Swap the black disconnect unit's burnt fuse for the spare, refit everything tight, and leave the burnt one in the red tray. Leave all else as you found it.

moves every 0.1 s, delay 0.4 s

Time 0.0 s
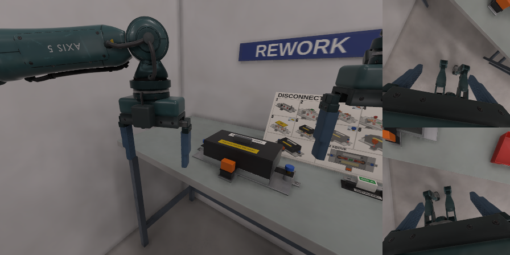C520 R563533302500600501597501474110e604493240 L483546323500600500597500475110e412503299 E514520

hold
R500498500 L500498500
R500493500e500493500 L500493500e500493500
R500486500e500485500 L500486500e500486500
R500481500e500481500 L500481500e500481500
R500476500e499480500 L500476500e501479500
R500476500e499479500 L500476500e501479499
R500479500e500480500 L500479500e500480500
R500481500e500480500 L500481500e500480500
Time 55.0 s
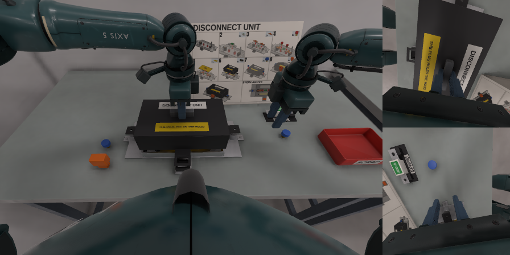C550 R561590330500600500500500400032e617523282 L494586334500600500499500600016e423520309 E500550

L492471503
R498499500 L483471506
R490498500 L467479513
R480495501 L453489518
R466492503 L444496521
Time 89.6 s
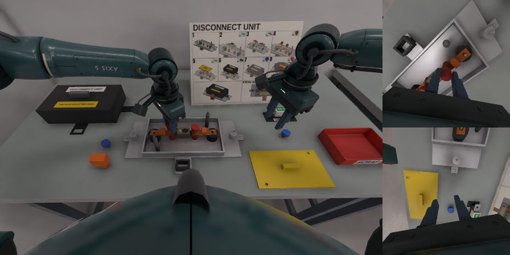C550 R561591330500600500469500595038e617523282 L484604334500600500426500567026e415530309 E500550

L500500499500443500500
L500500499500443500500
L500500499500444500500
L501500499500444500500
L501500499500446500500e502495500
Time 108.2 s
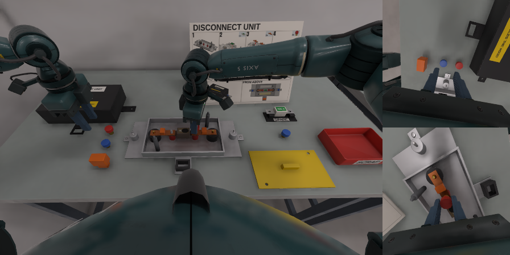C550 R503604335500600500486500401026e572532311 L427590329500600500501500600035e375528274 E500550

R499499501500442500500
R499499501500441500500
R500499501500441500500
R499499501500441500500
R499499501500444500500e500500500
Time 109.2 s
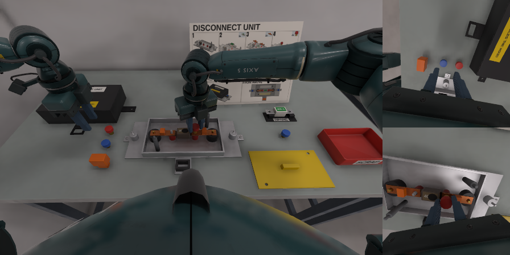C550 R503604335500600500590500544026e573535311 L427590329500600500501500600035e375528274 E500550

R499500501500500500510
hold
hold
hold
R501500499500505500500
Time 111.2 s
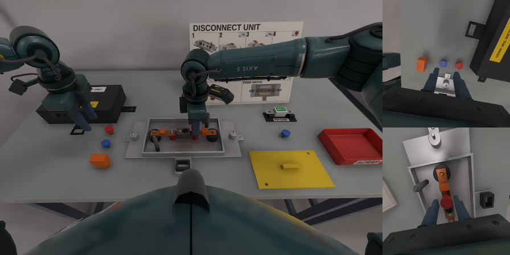C550 R503604335500600500493500400036e572533311 L427590328500600500501500600035e375528274 E500550

R500500500500559500500
R500500500500559500500
R500500500500559500500
R500500500500559500500
R500500500500558500500
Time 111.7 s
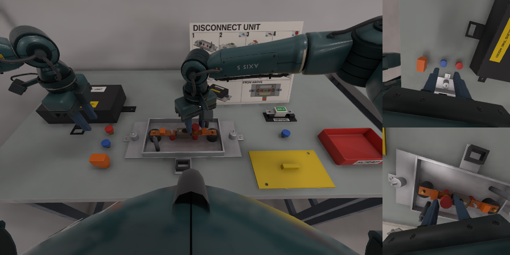C550 R503604335500600500407500462036e572530311 L427590328500600500501500600035e375528274 E500550

R500500500500559500500e499493499
R500500500500556500500
R500500500500541500500
R500500500500524500480
R500500500500512500500
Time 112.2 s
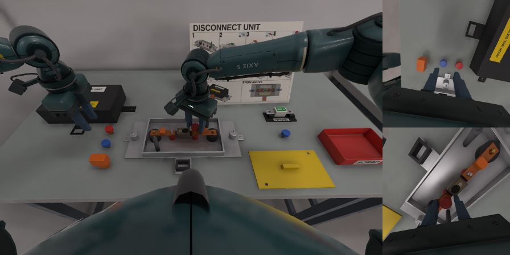C550 R503604335500600500425500566036e572529311 L427590328500600500501500600035e375528274 E500550

hold
hold
R500500500500496500500
R500500500501475500500
R500500500500453500500
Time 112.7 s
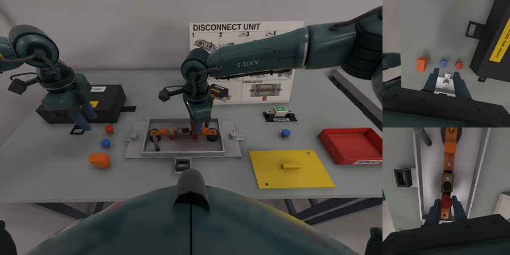C550 R503604335500600500471500596027e571526311 L427590329500600500501500600035e375528274 E500550

R499500501500443500500
R499500501500442500500
R500500500500441500500e501502500
R500500500500441500500
R499500500500441500500
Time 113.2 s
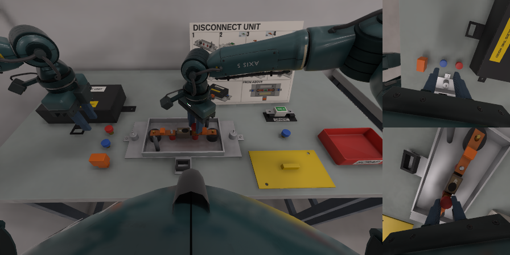C550 R503604335500600500423500564026e571528311 L427590329500600500501500600035e375528274 E500550

R499500501500441500500
R499500501500441500500
R500500501500441500500
R500500501500441500500e500500500
R499500500500441500500
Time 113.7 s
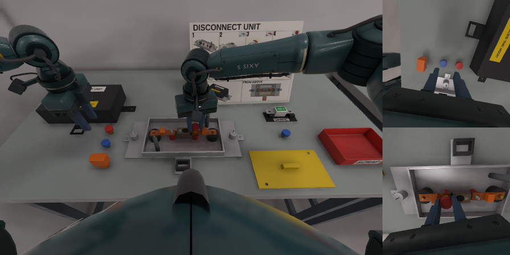C550 R503604335500600500409500459026e572530311 L427590328500600500501500600035e375528274 E500550

R499500500500441500500
R499500501500441500500
R499500501500441500500
R500500501500442500500
R499499501500441500500
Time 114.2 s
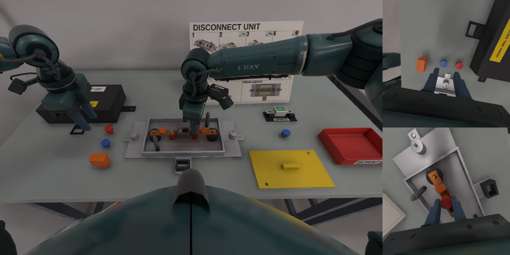C550 R503604335500600500485500401026e572531311 L427590328500600500501500600035e375528274 E500550

R499499501500442500500e500500500
R499499501500441500500
R499499501500441500500
R499499501500442500500
R499499501500445500500
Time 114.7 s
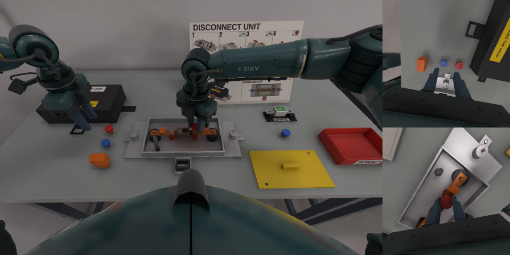C550 R503604335500600500582500443026e573534311 L427590329500600500501500600035e375528274 E500550

R499499501500459500500
R499500501501475500500e499497500
R499500501501488500500
hold
hold
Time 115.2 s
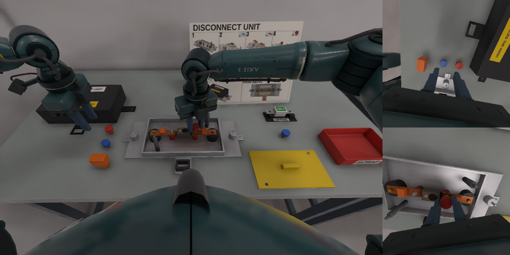C550 R503604335500600500590500544026e573535311 L427590328500600500501500600035e375528274 E500550

R499500501500500500510
hold
R500500500
hold
R500500500501505500500
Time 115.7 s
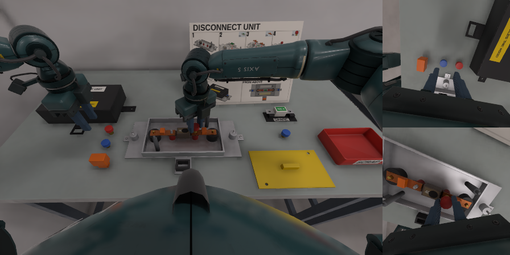C550 R503604335499600500582500558029e573534311 L427590329500600500501500600035e375528274 E500550

R500500500500525500500
R500500500500547500500
R500500500500557500500
R500500500500558500500
R500500500500558500500
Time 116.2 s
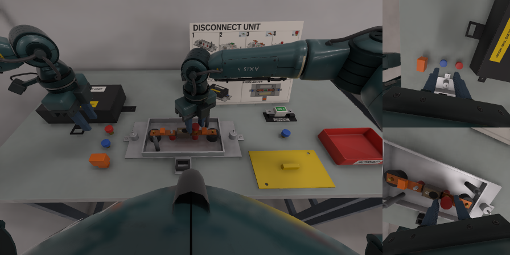C550 R503604335499600501586500551036e573534311 L427590328500600500501500600035e375528274 E500550

R500500500500559500500e499496500
R500500500500559500500
R500500500500559500500
R500500500500559501500
R500500500501558501500
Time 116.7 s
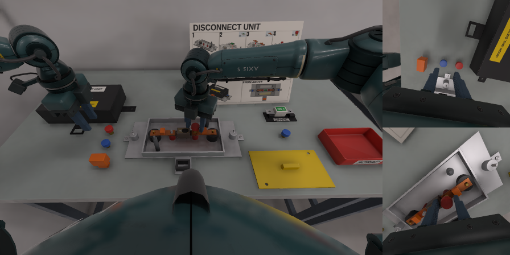C550 R503604335500600500586500449036e573534311 L427590328500600500501500600035e375528274 E500550

R500500500500558500500e498495500
R500500500500559500500
R500500500500559500500
R500500500500558500500
R500499500500559500500
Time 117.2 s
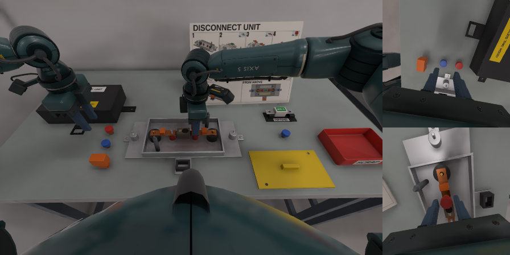C550 R503604335500600501493501400036e573533311 L427590328500600500501500600035e375528274 E500550

R500499500500558500500
R500500500500558500500e500493499
R500501500500559500500
R500500499500559500500
R500500500500558500500
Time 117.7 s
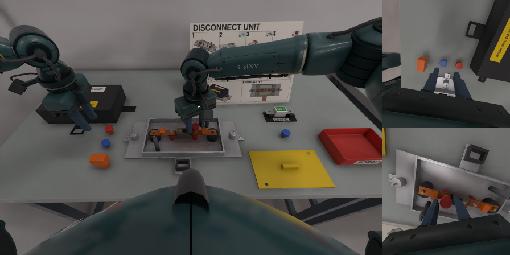C550 R503604335500600500407500462036e572531311 L427590328500600500501500600035e375528274 E500550

R500500500500558500500
R500500500500556500500
R500500500500541500500
R500500500500525500481
R500500500500512500500
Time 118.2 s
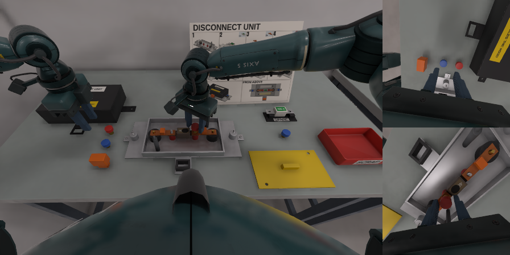C550 R503604335500600500425500566036e572528311 L427590328500600500501500600035e375528274 E500550

hold
hold
R500500501500496500500
R500500501500476500500
R500500500500455500500e501501500
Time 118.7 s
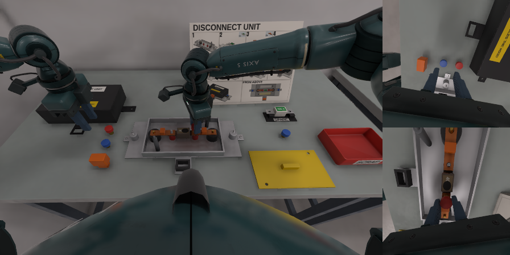C550 R503604335500600500471500596026e571527311 L427590329500600500501500600035e375528274 E500550

R500500500500445500500
R500500501500443500500
R500500501500444500500
R500500501500443500500
R500500501500443500500
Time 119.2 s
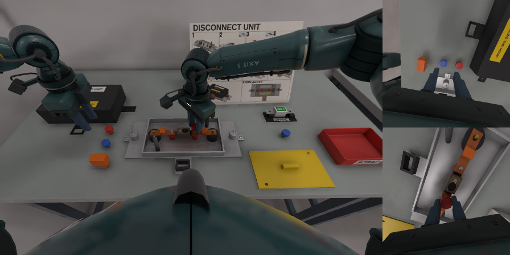C550 R503604335500600500431500573026e571527311 L427590329500600500501500600035e375528274 E500550

R499500501500443500500
R499500501500443500500e500500500
R499500501500443500500
R499500501500443500500
R499500501500443500500
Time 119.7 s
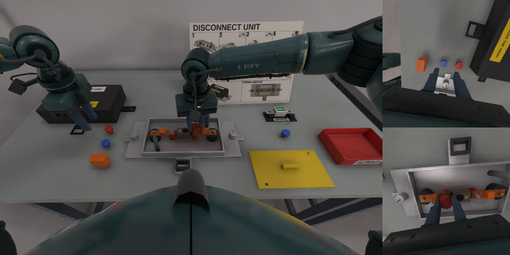C550 R503604335500600500403500475026e572530311 L427590329500600500501500600035e375528274 E500550

R499500501500443500500
R499500501500443500500
R499500501500443500500
R499500501500444500500
R499500500500444500500e499498500
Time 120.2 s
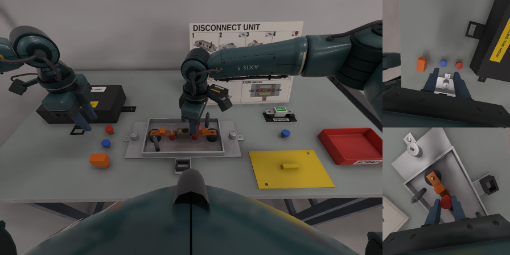C550 R503604335500600500487500401026e572532311 L427590329500600500501500600035e375528274 E500550

R499500500500443500500
R499500500500443500500
R499500500500443500500
R499500500500442500500
R499500500500443500500
